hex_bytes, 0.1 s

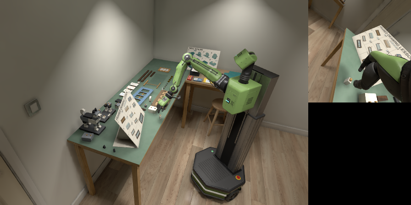R 76 991 1303, -23 97 4, -70 -14 -70, 19, tips 15 23 124, 15 70 125, 7 43 74, -10 40 66. Base. Camera 1072, 1 57 82, 100 -2 0

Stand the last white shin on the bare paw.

80F80B82A7E7800800CE2800800800800800800800800800800800800800800800
